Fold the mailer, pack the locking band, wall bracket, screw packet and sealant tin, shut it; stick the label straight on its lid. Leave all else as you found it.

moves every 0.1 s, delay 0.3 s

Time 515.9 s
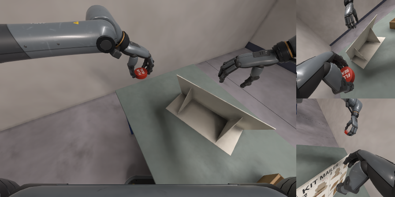C552 R584583335494600502408493539064t517507624i527586625m506587625r484587621e623525240 L492581347500600500412500453048t517486624i526423625m506421625r485428621e394530288 E500552

R501497494 L502496494 B452501468
R502498496 B445502465
B440502462
B436503460
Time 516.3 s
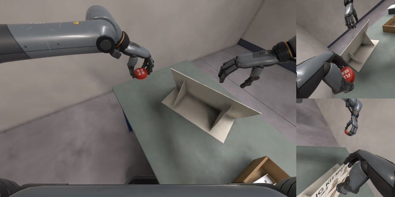C552 R584583335494600502408493539064t517507624i527586625m506587625r484587621e623525241 L492581348500600500412500453048t517486624i526423625m506421625r485428621e395530289 E500552

B435503460
B434503461
B438503465
B442502467
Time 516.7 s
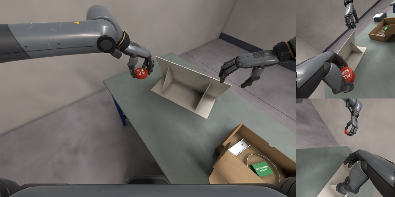C552 R584583335494600502408493539064t517507624i527586625m506587625r484587621e623525241 L492581348500600500412500453048t517486624i526423625m506421625r485428621e394530289 E500552

B449502471
Lt502473495 B457502476
B466501482
R498501503 L499501502 B477501490
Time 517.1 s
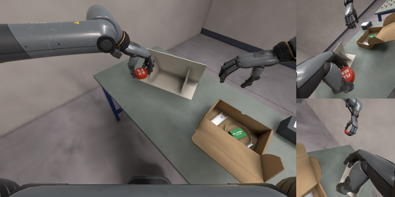C552 R584582335493600503408493539064t517507624i527586625m506587625r484587621e623525242 L492581348500600501412500453048t517486624i526423625m506421625r485428621e394530290 E500552

R498501503 B489501496
B499501496
L499502505 B505501489
B510500476
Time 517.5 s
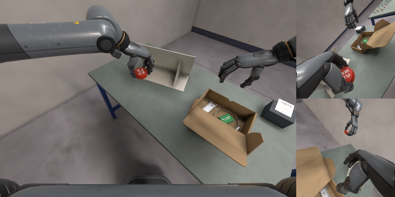C552 R584582335493600503408493539064t517507624i527586625m506587625r484587621e623526243 L492581348500600501412500453048t516486624i526423625m506420625r485428621e394530291 E500552

R502500500 L502500500 B515500461
B520500450
R503501500 L503500500 B524499441
R501501501 B527499433
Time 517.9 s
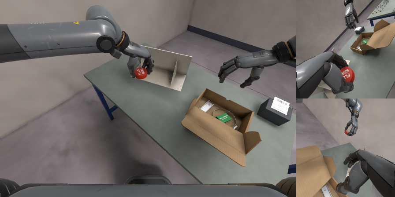C552 R584582335494600503408493539063t517507624i527586625m506587625r484587621e624525241 L492581348500600500412500453048t516486624i526423625m506420625r485428621e395530289 E500552

B530499428
B532498424
R501500499 L501499499 B533498418
B532498418
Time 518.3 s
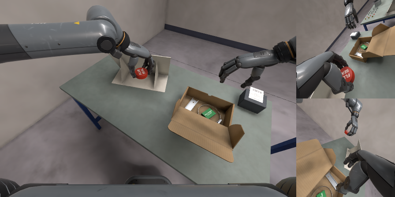C552 R584582335494600503408493539063t517507624i527586625m506587625r484587621e623525241 L492581348500600500412500453048t516486624i526423625m506420625r485428621e395530289 E500552

B531498422
B531498424
B529498430
B526498437
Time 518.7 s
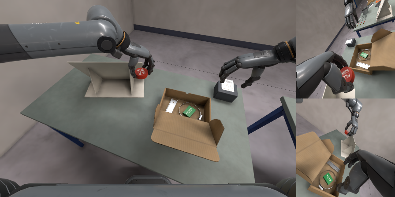C552 R584583335493600503408493539063t517507624i527586625m506587625r484587621e623525240 L492581348500600500412500453048t516486624i526423625m506420625r485428621e394530289 E500552

B521498447
B517499458
R499498498 L499498498 B513499470
B508499482
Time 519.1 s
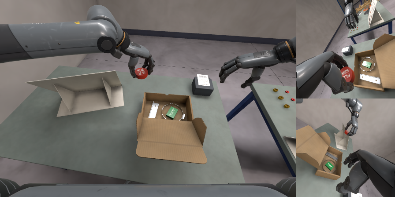C552 R584583335493600502408493539063t517507624i527586625m506587625r484587621e623525240 L492581348500600500412500453048t516486624i526423625m506420625r485428621e395530289 E500552

R497499500 L497499499
hold
hold
hold
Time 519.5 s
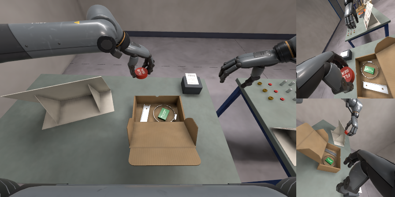C552 R584583335493600503408493539063t517507624i527586625m506587625r484587621e623525241 L492581348500600500412500453048t516486624i526423625m506420625r485428621e394530289 E500552

hold
hold
hold
Lt504473495
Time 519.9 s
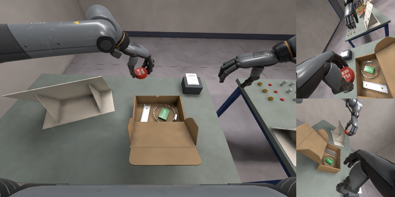C552 R584582335494600503408493539063t517507624i527586625m506587625r484587621e623525241 L492581348500600500412500453048t516486624i526423625m506420625r485428621e394530289 E500552

hold
hold
L513518498500503500500 B500500500
L526536496500506500500
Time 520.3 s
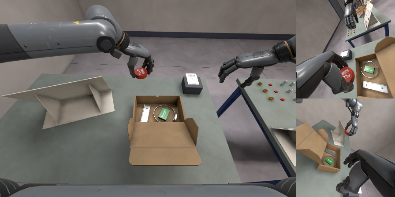C552 R584582335494600503408493539063t517507624i527586625m506587625r484587621e623525241 L492581348500600500412500453048t517486624i526423625m506420625r485428621e395530289 E500552

L531541496500506500500
L532540496500507500500
L532541494500507500500e523519520
L530541494501506499500e524520518
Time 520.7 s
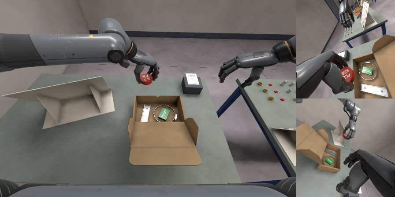C552 R584583335494600503408493539063t517507624i527586625m506587625r484587621e623525241 L502595346500600500408500460048t517486624i526423625m506421625r485428621e400536296 E500552

L528542495501506499500e524523516
Re500499500 L526545496500506500500e524525514
L523547497500505500500e523526511
L520547497501504499500
